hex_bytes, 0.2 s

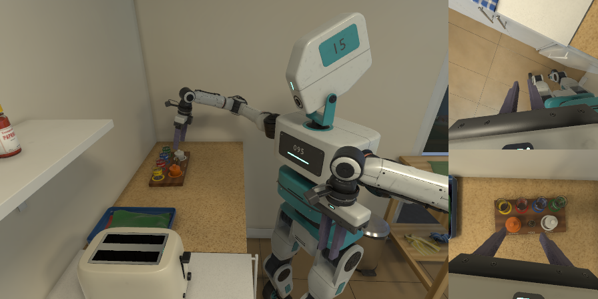R -248 544 1164, -26 97 4, 18 1 98, 92. L 257 532 461, 0 100 0, -49 0 87, 24. Base. Camera 729, -1 45 89, 100 3 0

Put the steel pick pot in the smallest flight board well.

7966F173882D8F178A2BA800800800800800800D00800800800
